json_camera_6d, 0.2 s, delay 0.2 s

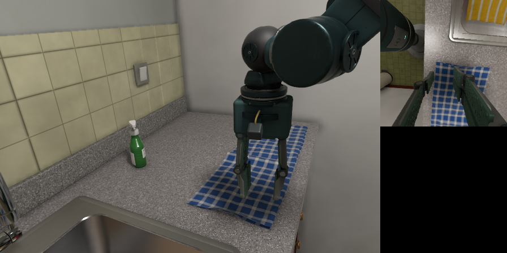R 164 137 598, 8 93 36, -90 -9 42, 58. Camera 454, -8 -93 -36
{"arm": {"position": [0.164, 0.137, 0.598], "rotation": [-0.419, 0.362, -0.833, -0.905, -0.087, 0.417], "gripper": 0.058}}

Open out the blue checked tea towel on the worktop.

{"arm": {"position": [0.176, 0.158, 0.608], "rotation": [-0.505, 0.349, -0.789, -0.860, -0.124, 0.496], "gripper": 0.061}}
